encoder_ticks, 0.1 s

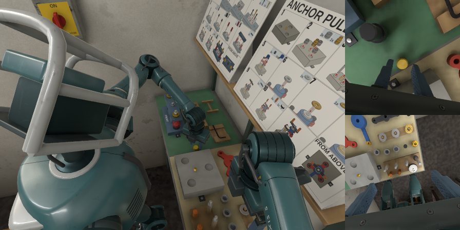R joints 115 33 -89 108 -65 97 -104, 383 -97 1122, 0 0 -100, 0 -100 0, 110. L joints 95 63 -117 122 -108 73 110, 381 290 860, 8 11 -99, 74 -67 -1, 37. Torso joints 395. Base. Camera 202 -268 1605, 9 72 -69, 99 -16 -3
3359,2424,1030,3273,1305,3151,869,110,3127,2770,718,3431,819,2876,3296,37,395,0,0,2048

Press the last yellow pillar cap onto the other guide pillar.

3360,2424,1030,3273,1305,3151,869,110,3126,2771,718,3431,817,2874,3295,37,395,0,0,2048
